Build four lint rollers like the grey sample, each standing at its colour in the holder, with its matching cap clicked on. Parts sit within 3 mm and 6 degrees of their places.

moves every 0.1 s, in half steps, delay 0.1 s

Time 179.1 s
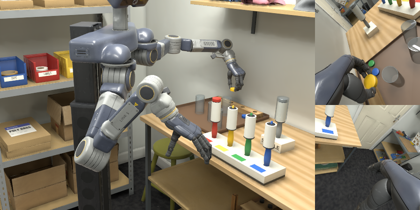C520 R519628494500600500598501480096t515488623i521606624m504606625r487607622l472604602e444634507 L601642718500600501451500587030t515478624i524432625m506433625r490460558l479460552e516586732

L477466401498516500500t502471491r499499499e494476502
L477468399498516500500l500499499e504472498
L475470400500518500500m500515494r499499499e512476493
L475472400500520500500e513486491
L477470399498520500500e523484486
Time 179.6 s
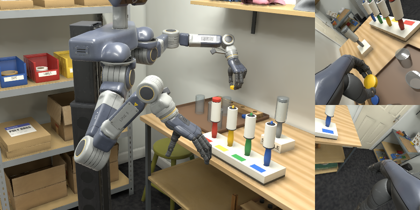C520 R519628494500600500598501480096t515488623i521606624m504606625r487607622l472604602e444634508 L595632691500600500465500594030t515478624i523432625m506433625r490458556l478459551e514579733

L475474400498520502500e525486484
L475474400500520500500e531484480
L477472399500520500500e534482475
L477472399498520500500e538484471
L475472400498520500500
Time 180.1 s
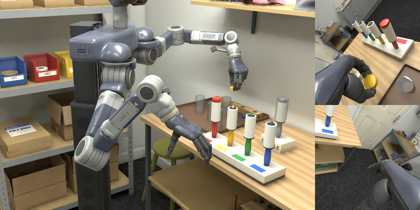C520 R519628494500600500598501480096t515488623i521606624m504606625r487607622l472604602e444634508 L589625663500600501484499599030t515478624i523432625m506433625r490458556l478458551e522574728

L475474400500520500500e546504465
L475472402500518500500e549506458
L475472402498518500500e549496452
L475472402498518500500e548486444
L477472399498518500500e548484438
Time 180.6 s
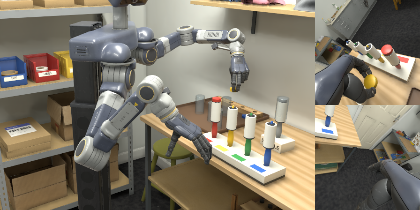C520 R519628494500600500598501480096t515488623i521606624m504606625r487607622l472604602e444634508 L583617635500600500503500600030t515478624i523432625m506433625r490458556l478458551e534573717

L477474399500518500500e545484433
L475474404500516498500e541486431
L475476408498514498500e535492433
L480488421498512500500e530494438
L484502441500508500500
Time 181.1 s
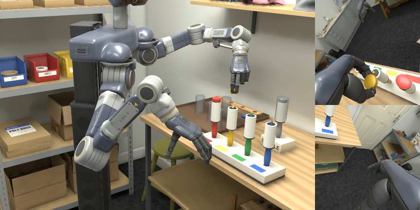C520 R519628494500600500598501480096t515488623i521606624m504606625r487607622l472604602e444634508 L576610607500600500519500598030t515478624i523432625m506433625r490458556l478458551e546568698

L490514467
L495520488
hold
L498504504
L498500502
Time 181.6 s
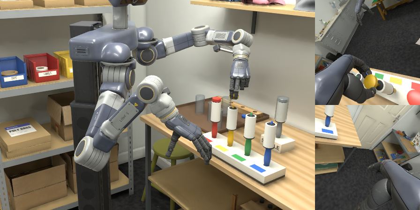C520 R519628494500600500598501480096t515488623i521606624m504606625r487607622l472604602e444634508 L574613598500600500522500597030t515478624i523432625m506433625r490458556l478458551e550569691

hold
L498500502t503467488i498516495m499518493r500499500
L498512502t503462486i498518494m499520492
L498524502t503461485i498519494m499520491
L500530504
